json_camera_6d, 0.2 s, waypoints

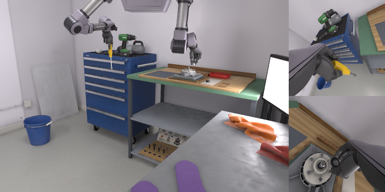R 390 -264 1816, -2 95 30, 62 -22 75, 29, tips 15 25 124, 22 70 126, 5 68 125, -12 42 56, -28 39 51. L -275 -389 1832, -2 96 29, -4 29 -96, 20, tips 14 -28 124, 22 -63 125, 5 -63 125, -12 -43 56, -28 -40 50. Base. Camera 1243, 1 -96 -29
{"right": {"position": [0.390, -0.264, 1.816], "rotation": [-0.784, -0.201, 0.587, 0.620, -0.221, 0.753], "gripper": 0.029, "thumb": [0.015, 0.025, 0.124], "index": [0.022, 0.070, 0.126], "middle": [0.005, 0.068, 0.125], "ring": [-0.012, 0.042, 0.056], "little": [-0.028, 0.039, 0.051]}, "left": {"position": [-0.275, -0.389, 1.832], "rotation": [0.999, 0.027, -0.031, -0.037, 0.286, -0.958], "gripper": 0.020, "thumb": [0.014, -0.028, 0.124], "index": [0.022, -0.063, 0.125], "middle": [0.005, -0.063, 0.125], "ring": [-0.012, -0.043, 0.056], "little": [-0.028, -0.040, 0.050]}, "base": [0.000, 0.000, 0.000]}

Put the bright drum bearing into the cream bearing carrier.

{"right": {"position": [0.360, -0.263, 1.827], "rotation": [-0.775, -0.198, 0.600, 0.631, -0.213, 0.746], "gripper": 0.015, "thumb": [0.019, 0.058, 0.112], "index": [0.021, 0.051, 0.120], "middle": [0.005, 0.052, 0.119], "ring": [-0.011, 0.042, 0.057], "little": [-0.027, 0.039, 0.051]}, "left": {"position": [-0.275, -0.390, 1.832], "rotation": [0.999, 0.025, -0.032, -0.038, 0.285, -0.958], "gripper": 0.006, "thumb": [0.020, -0.066, 0.107], "index": [0.020, -0.041, 0.116], "middle": [0.005, -0.047, 0.118], "ring": [-0.012, -0.043, 0.056], "little": [-0.028, -0.040, 0.050]}, "base": [0.000, 0.000, 0.000]}
